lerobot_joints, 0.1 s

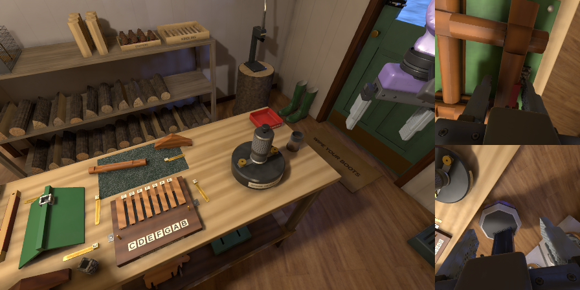R joints 169 20 8 93 8 -95 50, 480 -300 1208, 0 0 -100, -22 -97 0, 94. L joints 159 50 -91 88 46 -55 -158, 41 734 924, 0 0 -100, -87 -50 0, 46. Torso joints 772. Base. Camera 130 8 1488, 68 7 -73, 10 -100 0
{"right_j1.pos": 169.5, "right_j2.pos": 19.8, "right_j3.pos": 8.0, "right_j4.pos": 93.1, "right_j5.pos": 7.6, "right_j6.pos": -95.1, "right_j7.pos": 50.2, "right_grip.pos": 100, "left_j1.pos": 158.7, "left_j2.pos": 49.6, "left_j3.pos": -91.1, "left_j4.pos": 88.0, "left_j5.pos": 45.6, "left_j6.pos": -55.0, "left_j7.pos": -158.4, "left_grip.pos": 49, "t1.pos": 772.0, "forward.pos": 0.0, "left.pos": 0.0, "turn_left.pos": 0.0}

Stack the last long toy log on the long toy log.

{"right_j1.pos": 169.5, "right_j2.pos": 19.9, "right_j3.pos": 7.9, "right_j4.pos": 93.1, "right_j5.pos": 7.6, "right_j6.pos": -95.1, "right_j7.pos": 50.1, "right_grip.pos": 100, "left_j1.pos": 158.8, "left_j2.pos": 49.1, "left_j3.pos": -91.3, "left_j4.pos": 88.2, "left_j5.pos": 45.7, "left_j6.pos": -55.4, "left_j7.pos": -158.2, "left_grip.pos": 49, "t1.pos": 772.0, "forward.pos": 0.0, "left.pos": 0.0, "turn_left.pos": 0.0}
